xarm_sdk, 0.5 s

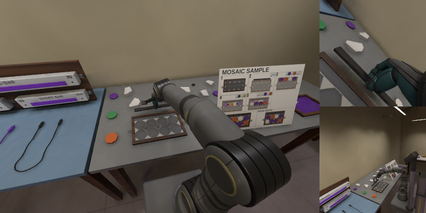R 472 68 908, 1 0 -100, 100 2 1, 12, tips 13 28 104, 18 52 105, 4 52 105. Base. Head -12 44. Camera 19 142 1344, 71 -15 -69, -21 -98 0
arm.set_servo_cartesian([472.1, 68.3, 908.1, 179.3, 0.0, 90.9])
arm.set_gripper_position(126)
arm.move_thumb(12.7, 27.6, 103.9)
arm.move_index(17.6, 51.9, 105.1)
arm.move_middle(3.6, 52.4, 105.2)
base.move(0.0, 0.0, 0.0)
head.move(-12.1, 43.9)

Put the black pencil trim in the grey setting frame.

arm.set_servo_cartesian([435.8, 75.1, 898.0, 179.8, -0.1, 89.5])
arm.set_gripper_position(0)
arm.move_thumb(13.6, 37.8, 100.8)
arm.move_index(17.6, 45.5, 102.7)
arm.move_middle(3.7, 48.7, 103.8)
base.move(0.1, -0.1, 0.0)
